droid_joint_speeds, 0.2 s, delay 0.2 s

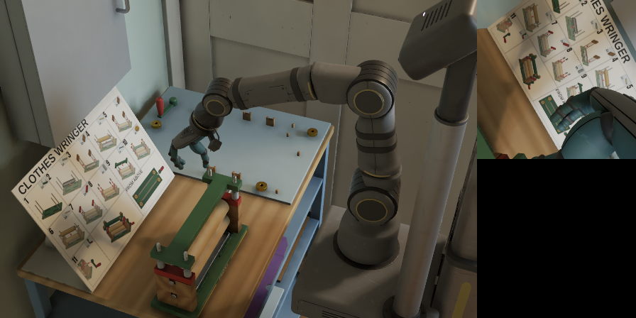R joints -7 0 -2 111 -6 42 -4, 468 33 210, -15 -15 -98, 97 16 -17, 45, tips 13 11 105, 18 68 105, 3 68 105. Torso joints 429. Base. Camera -86 1102 1249, 29 -70 -65, -93 -38 -1

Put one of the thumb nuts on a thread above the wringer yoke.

[0.72, 0.35, -0.18, 0.25, 1.33, 0.41, -2.70, 0.44, 0.000, 0.000, 0.000, 0.000, 0.000, 0.000, 0.000, 0.000, 0.000, 0.000, 0.000, 0.000, 0.00]
